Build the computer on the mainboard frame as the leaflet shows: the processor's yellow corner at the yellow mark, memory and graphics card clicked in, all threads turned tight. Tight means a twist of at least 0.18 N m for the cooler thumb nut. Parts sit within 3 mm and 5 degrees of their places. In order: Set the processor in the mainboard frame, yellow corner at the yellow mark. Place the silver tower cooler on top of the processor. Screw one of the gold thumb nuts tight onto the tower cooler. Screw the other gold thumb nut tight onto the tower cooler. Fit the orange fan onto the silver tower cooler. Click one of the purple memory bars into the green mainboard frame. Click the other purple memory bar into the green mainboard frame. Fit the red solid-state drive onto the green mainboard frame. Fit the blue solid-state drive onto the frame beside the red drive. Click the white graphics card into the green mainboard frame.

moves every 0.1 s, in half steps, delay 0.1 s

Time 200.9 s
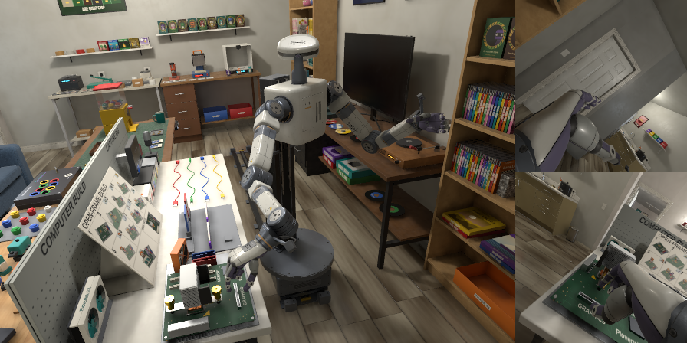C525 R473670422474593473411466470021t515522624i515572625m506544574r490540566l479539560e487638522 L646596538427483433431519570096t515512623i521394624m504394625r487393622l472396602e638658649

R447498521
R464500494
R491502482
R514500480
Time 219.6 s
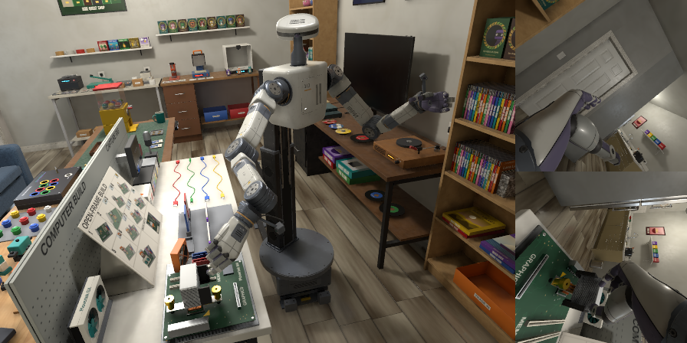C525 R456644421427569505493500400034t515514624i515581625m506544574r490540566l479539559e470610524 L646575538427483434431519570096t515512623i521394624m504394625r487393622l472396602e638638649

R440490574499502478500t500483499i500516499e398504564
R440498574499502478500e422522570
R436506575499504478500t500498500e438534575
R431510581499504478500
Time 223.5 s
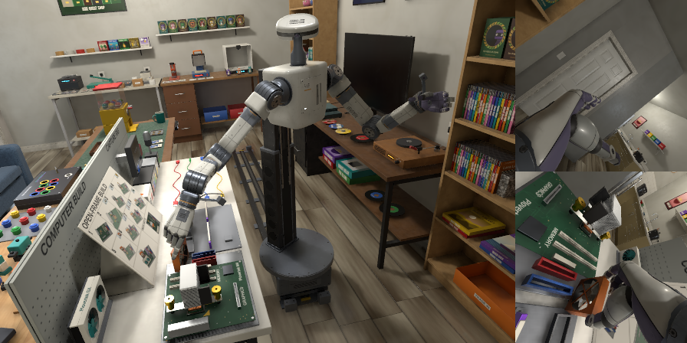C525 R421665463464593505488501401051t515501625i515591626m506544568r490540561l479540554e446630566 L645575538427483434431519570096t515512623i521394624m504394625r487393622l472396602e638637649

R500490500m500500497r500501497l500501498
R500470500
R503442495498496500500m500500497r500501498l500501498
R507416488498492500500
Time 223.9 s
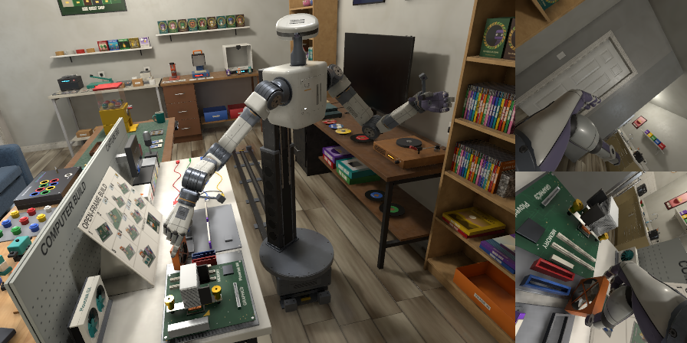C525 R422659463464593504489500401051t515501625i515591626m506544565r490541558l479541552e445629565 L645575538427483434431519570096t515512623i521394624m504394625r487393622l472396602e638637649

R516404473500490500500
R528402456500486500500i501483500m500501499r499501499l500501499
R539412441500484500500e489442439
R546422427500484502500
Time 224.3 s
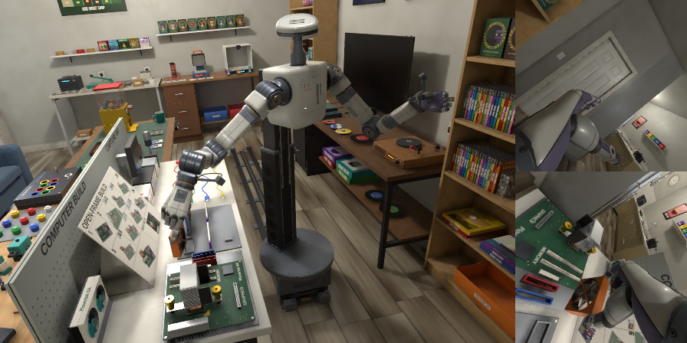C525 R426642456464593501497500400052t515501625i515591626m506544563r490541557l478542551e443623560 L645575538427483434431519570096t515512623i521394624m504394625r487393622l472396602e638637649

R552434419500484502500r500502499
R557446412500484500500
R559454412500484500500
R555464414500484500500
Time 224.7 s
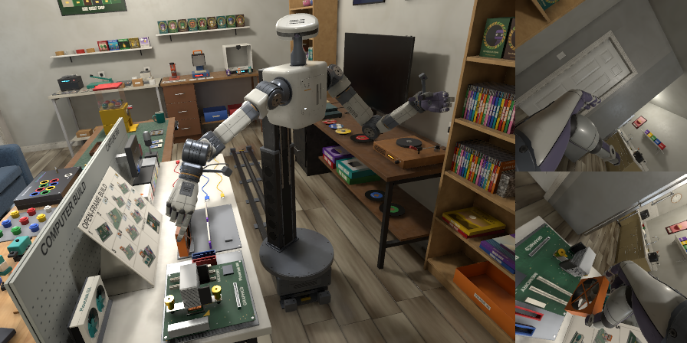C525 R438629437463593497509501400052t515501625i515591626m506545563r490543556l478542551e444605541 L645575538427483434431519570096t515512623i521394624m504394625r487393622l472396602e638637649

R549472424498486500500
R537484442498490500500
R527494458498492499500
R524502465498494499500
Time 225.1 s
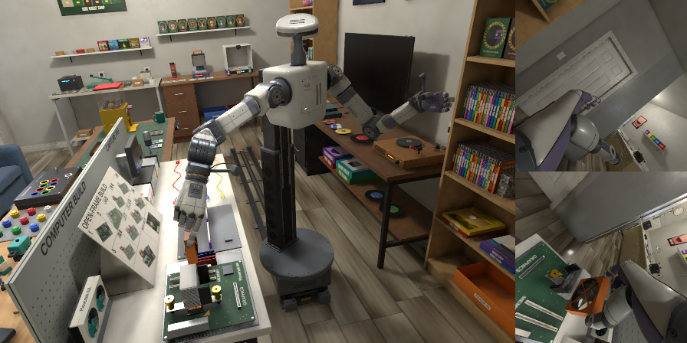C525 R446625425463593494516501401052t515501625i515591626m506545563r490543556l478542551e448592532 L646575538427483434431519570096t515512623i521394624m504394625r487393622l472396602e638637649

R524502463498494499500
R524506461500494500500
R521522468
R518532479
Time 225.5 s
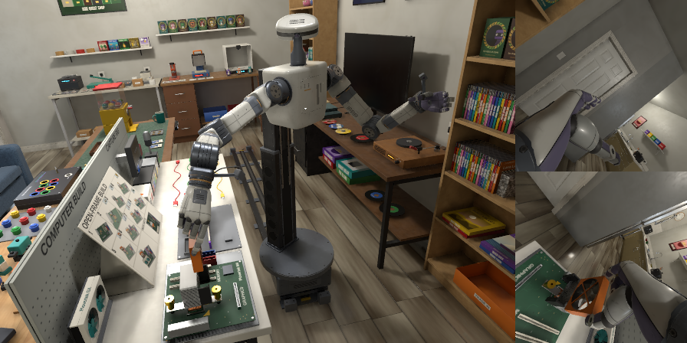C525 R450627418463593493520501402052t515501625i515591626m506545563r490543556l478542551e456593525 L645575538427483434431519570096t515512623i521394624m504394625r487393622l472396602e638637649

R508524490498498500500
R501508498
hold
hold
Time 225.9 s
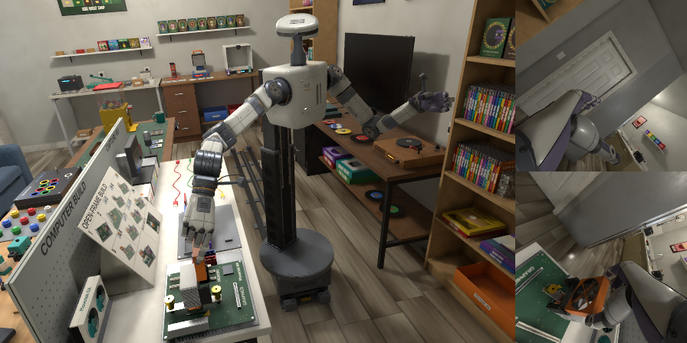C525 R451630417463593492521500402052t515501625i515591626m506545563r490543556l478542551e458594525 L645575538427483434431519570096t515512623i521394624m504394625r487393622l472396602e638637649

hold
R503502497500502500500
R503506497
R502512500502502500500
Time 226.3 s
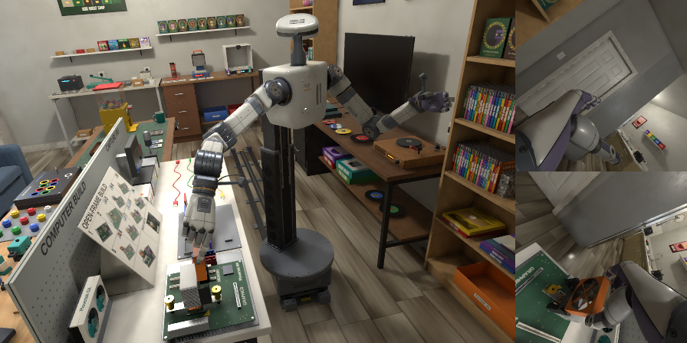C525 R451631416463593492520500402052t515501625i515591626m506545563r490543556l478542551e458595524 L645575538427483434431519570096t515512623i521394624m504394625r487393622l472396602e638637649

R500514500
R496514499
R495510497
R496512499
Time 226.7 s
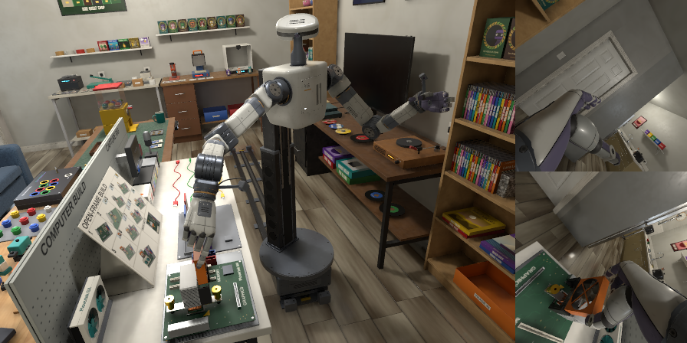C525 R451633416463593493519501402052t515501625i515591626m506545563r490543556l478542551e459596524 L645575538427483434431519570096t515512623i521394624m504394625r487393622l472396602e638637649

R498514500
R500518502
R500514500
R502510500
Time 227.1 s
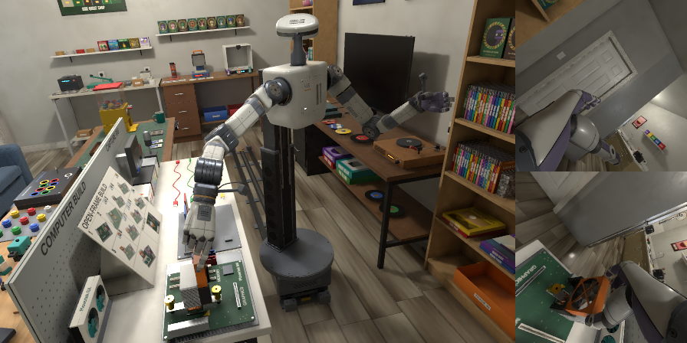C525 R451636416463593493519501402052t515502625i515591626m506545563r490543556l478542551e459597524 L645575538427483434431519570096t515512623i521394624m504394625r487393622l472396602e638637649

R500504500
hold
hold
hold
hold
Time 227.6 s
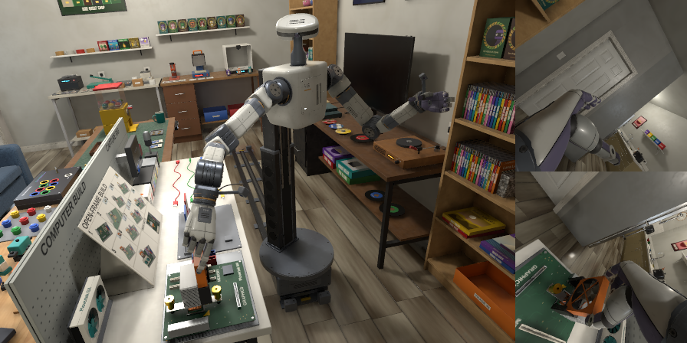C525 R451637416463593493519501402052t515502625i515591626m506545563r490543556l478542551e460597524 L645575538427483434431519570096t515512623i521394624m504394625r487393622l472396602e638637649

R500518500
R502534501
R502546501
R500542500
R500534500
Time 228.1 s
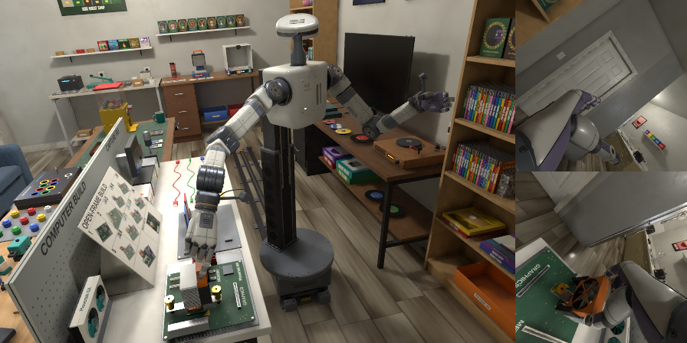C525 R451644416463593493519501402052t515502625i515591626m506545563r490543556l478542551e461600525 L645575538427483434431519570096t515512623i521394624m504394625r487393622l472396602e638637649

R502522500
R500510500
hold
hold
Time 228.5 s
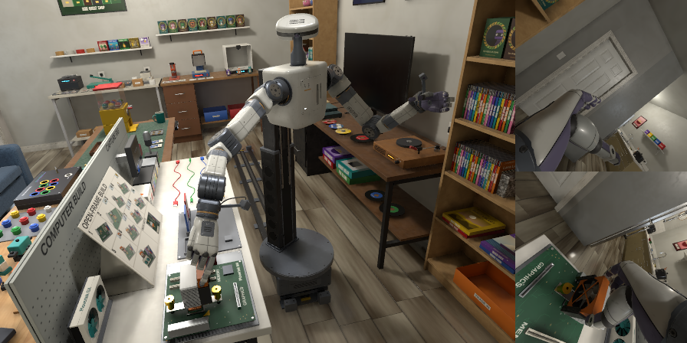C525 R451648416463593493519501402052t515502625i515591626m506545563r490543556l478542551e461601525 L645575538427483434431519570096t515512623i521394624m504394625r487393622l472396602e638637649

hold
Rt501509500i500491500
Rt500499500i500499500
Rt500498500i500502500
Rt500496500i500504500
Rt500492500i500509500m500499503r500499502l500499501
Ri500508499m500499507r500496504l501498505
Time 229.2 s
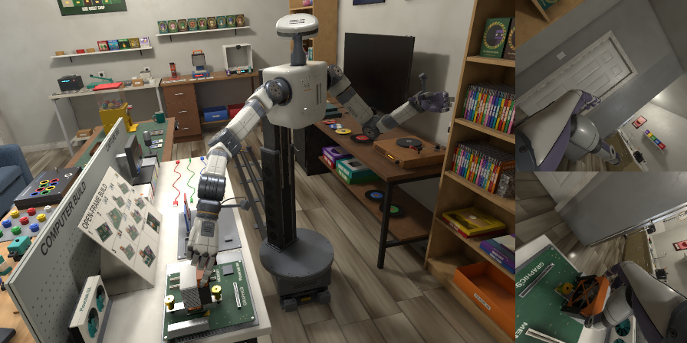C525 R451648416463593493519501402060t515496625i515597626m506545563r490543556l478542551e461601525 L645575538427483434431519570096t515512623i521394624m504394625r487393622l472396602e638637649

Rm500498507r500499505l500498504
Rm500499507r500499503l501498504
R500490500i500501500m500500505r500501504l500499504
R500472500
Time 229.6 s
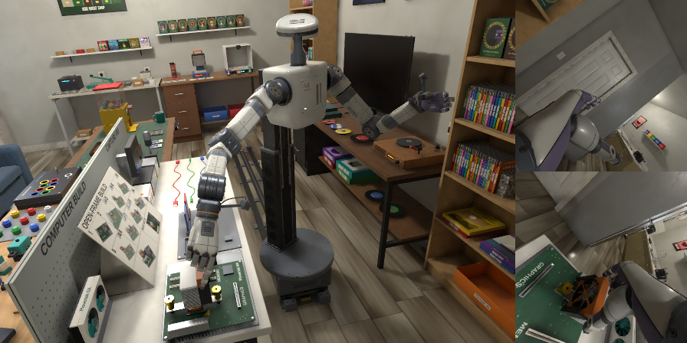C525 R451647416463593493519501402066t515491624i515602625m506543572r490541561l478539556e461601525 L645575538427483434431519570096t515512623i521394624m504394625r487393622l472396602e638637649

R500456500r500501503l500500504
R500450502r500500502l501500502
R500462502m500500501
R500480500r500499501
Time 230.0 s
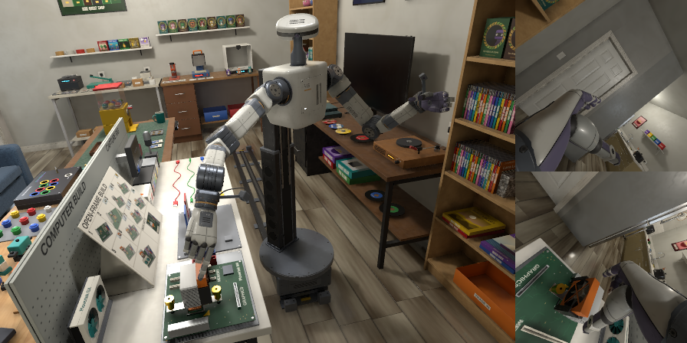C525 R451638417463593493519500402067t515491624i515602625m506543574r490541564l479539559e459598525 L645575538427483434431519570096t515512623i521394624m504394625r487393622l472396602e638637649

Rr500499501
hold
Rr500499501
hold
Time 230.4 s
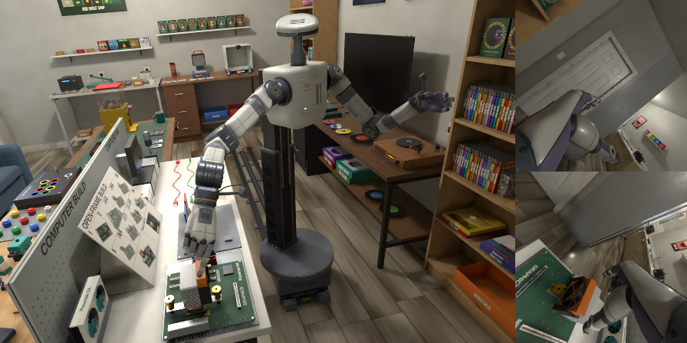C525 R451638416463593493519501402066t515492624i515602625m506543574r490540566l479539559e460597524 L645575538427483434431519570096t515512623i521394624m504394625r487393622l472396602e638637649

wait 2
Rt500499500i503501500m499501511
Rt500498500i506502500m498512533
Rt500497499i507503499m499542547
Rt500497499i506503499m501555539
Rm502550518
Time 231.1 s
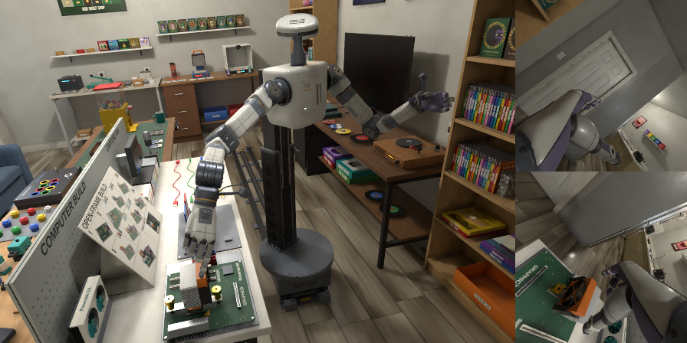C525 R451638416463593493519501402074t515490624i520604625m505554607r490540566l479539559e460597524 L645575538427483434431519570096t515512623i521394624m504394625r487393622l472396602e638637649

Rm502528503
Ri501504499m500512499
hold
hold
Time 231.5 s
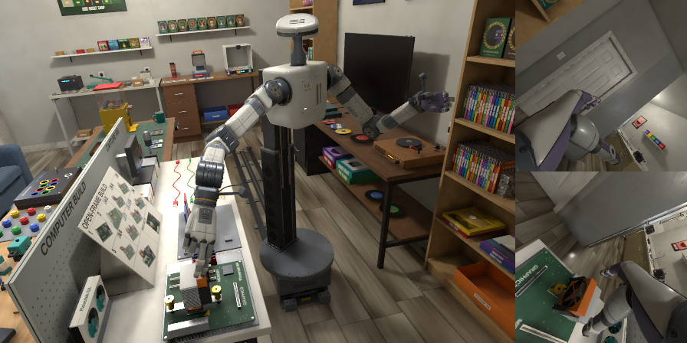C525 R451638416463593493519501402096t515488623i523602625m506605625r490540566l479539559e460597524 L645575538427483434431519570096t515512623i521394624m504394625r487393622l472396602e638637649

hold
R496496517500498498500t500508501i500495500m500495500
R494494536500494498500t500516501i500487501m500488500
R492494543500488498500t500515501m500488500e437488546
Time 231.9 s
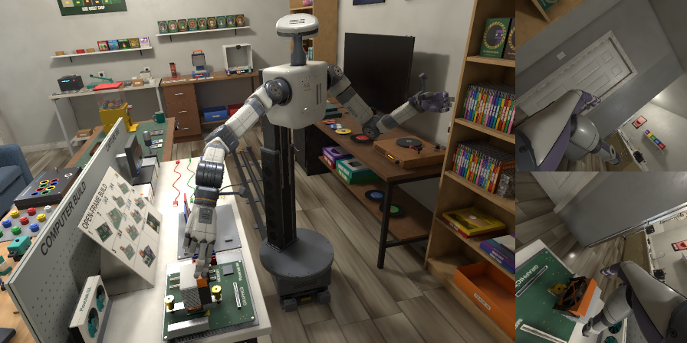C525 R451638417464593493520500402096t515489623i524604625m506605625r490540566l479539559e458597525 L646575538427483434431519570096t515512623i521394624m504394625r487393622l472396602e638637649

R495498540500486498500t500513500m500488500e452498540
R496504544500482498500t500513500i500493499m500488500e459520545
R494508551500476498500t500514500i500490499m500488500
R488512571501464494500t500514500i500489500m500488500
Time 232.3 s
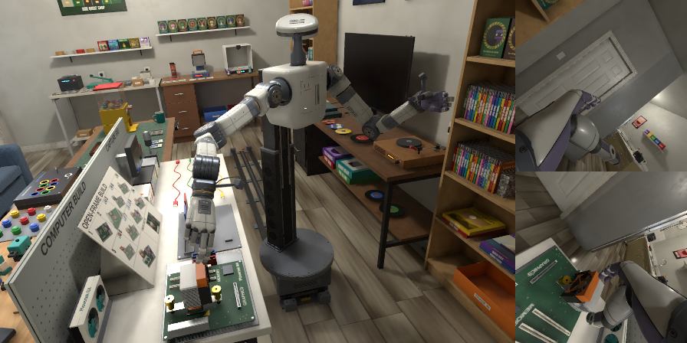C525 R450637426466593489529499404068t515508624i524591626m506590625r490540566l479539559e447597534 L645575538427483434431519570096t515512623i521394624m504394625r487393622l472396602e638637649

R482512587500454492500t500511500i500488500m500488500
R479516600500446492500t500509500i500488500m500488500
R479516600501442494500t500507500i500488500m500488500
R481518599501442494500t501500500i500499500m500499500
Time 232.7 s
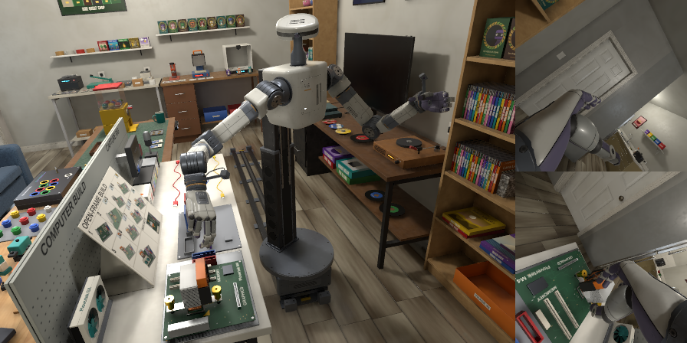C525 R447640444476595478561497420035t515524624i524574625m506572625r490540566l479539559e439613554 L645575538427483434431519570096t515512623i521394624m504394625r487393622l472396602e638637649

R485520598502442491500t500499500i500499500m500499500
R485524598504440491500t500501500i500498500m500498500
R485526598506440490500t501509498i499493499m500493499r500501498l500500499
R484532596506440492500t500503500i500495500m500496500r500501500l500500501
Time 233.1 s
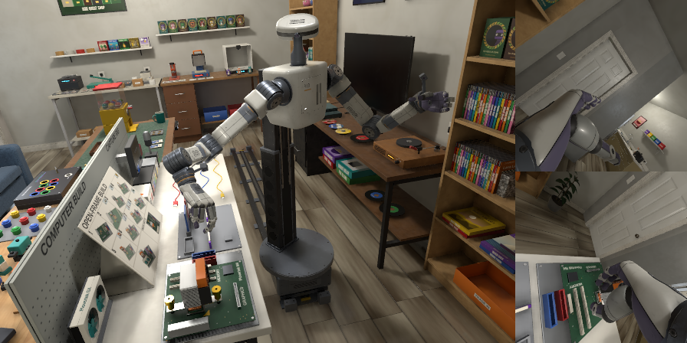C525 R444644464491595472587494451030t515525624i524570625m506569625r490540566l479539559e437619565 L645575538427483434431519570096t515512623i521394624m504394625r487393622l472396602e638637649

R486536596506440492500t500506499i500497499m500498499l500500499
R487542592507440494500t499497501i501500501m500501501r500500501l500500501
R488548587509440494500t500498500
R490556577509446494500
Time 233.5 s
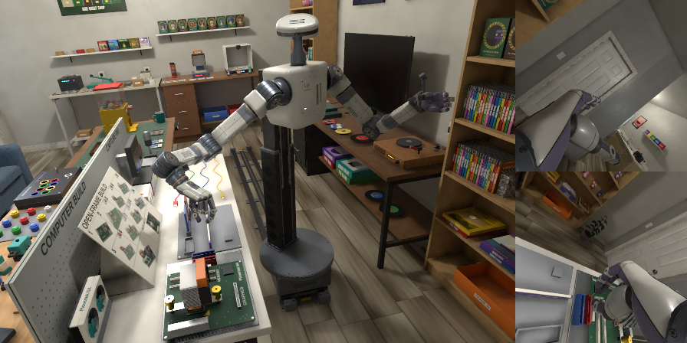C525 R441651483506596474599491490022t515529624i524566625m506566625r490541566l479539559e436620571 L645575538427483434431519570096t515512623i521394624m504394625r487393622l472396602e638637649

R491566564509452496500e493490504
R494566545507466496500i500500499e488484503
R497554523504480499500e492486500
R498536511
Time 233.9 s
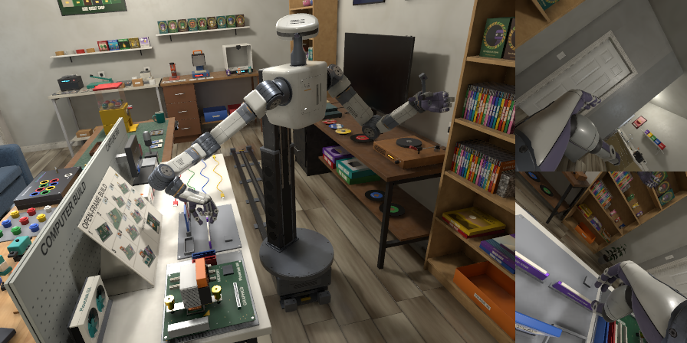C525 R440663495516597482598488519025t515527624i524566625m506567626r490541566l479539560e434618572 L645575538427483434431519570096t515512623i521394624m504394625r487393622l472396602e638638649

hold
hold
hold
R501514498501500498500
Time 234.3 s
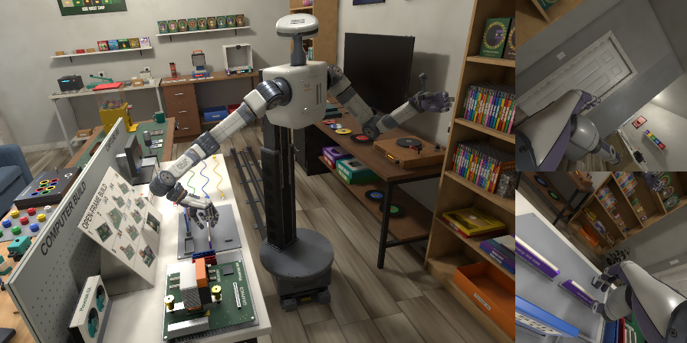C525 R440667496515597482597488520025t515527624i524566625m506567626r490541566l479539560e434618572 L645575538427483434431519570096t515512623i521394624m504394625r487393622l472396602e638638649

R503530497
R503534497
R502528500
R500516500
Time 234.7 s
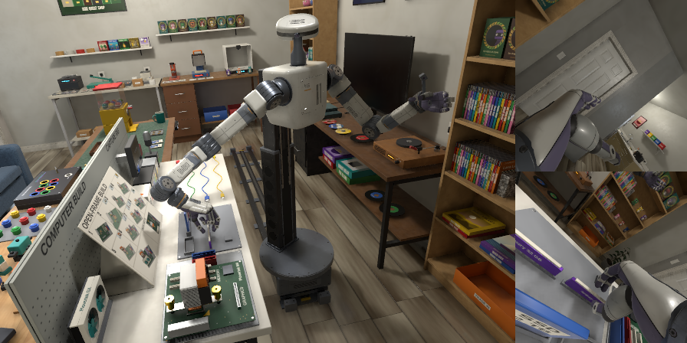C525 R440672496517597483597487520025t515527624i524566625m506567626r490541566l479539560e435619570 L645575538427483434431519570096t515512623i521394624m504394625r487393622l472396602e638638649

hold
hold
Rt500503500i500496500m500494499
hold
Rm500494500
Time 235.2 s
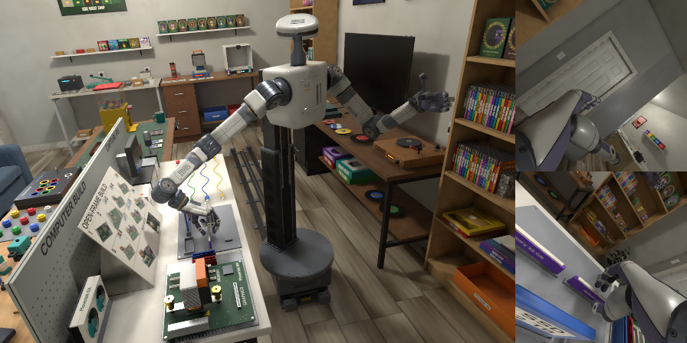C525 R440673496517597483597487520021t515528624i524565625m506564625r490541566l479539560e436620570 L645575538427483434431519570096t515512623i521394624m504394625r487393622l472396602e638638649

Rt500503500i500496500m500496500
Ri500496500m500496500
Rt500503501m500495500
Rt500503500i500496500m500495500
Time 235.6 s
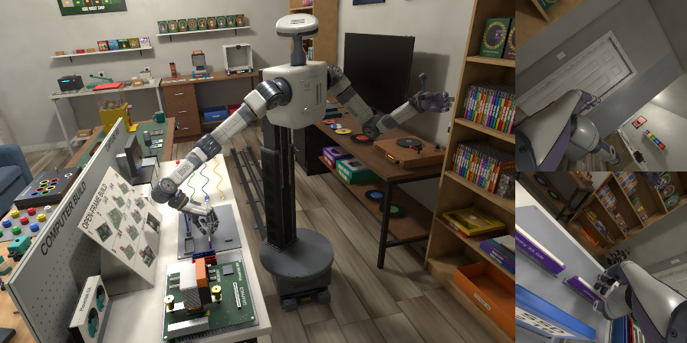C525 R440673496517597483597487520014t515531624i524561625m506559625r490541566l479539560e436620570 L645575538427483434431519570096t515512623i521394624m504394625r487393622l472396602e638638649

Rt500504500i500496500m500495500
Rt500505500i500496500m500495500
Rt499500500i499495500m501500500
Ri499495500
